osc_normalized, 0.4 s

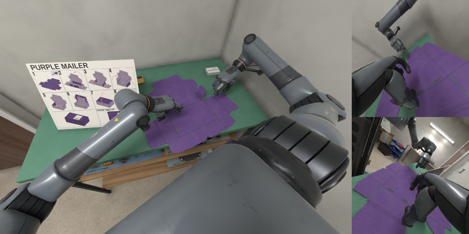R 378 -505 82, 1 23 -97, 10 97 23, 29, tips 17 15 108, 27 77 109, 6 44 75, -13 40 67. L 410 -219 82, 8 -23 -97, 9 97 -22, 29, tips 18 -16 108, 27 -77 109, 6 -44 75, -13 -40 67. Base. Head -35 55. Camera 109 -41 559, 47 -33 -82, -57 -82 0

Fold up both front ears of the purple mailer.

[-0.478, -0.034, -0.201, -0.101, 0.119, 0.020, 0.38, 0.000, 0.000, 0.000, 0.000, 0.000, 0.000, 0.000, 0.000, 0.000, 0.000, 0.000, 0.000, -0.457, 0.132, -0.205, 0.135, 0.169, -0.035, 0.40, 0.000, 0.000, 0.000, 0.000, 0.000, 0.000, 0.000, 0.000, 0.000, 0.000, 0.000, 0.000, 0.000, 0.000, 0.000, 0.000, 0.000]
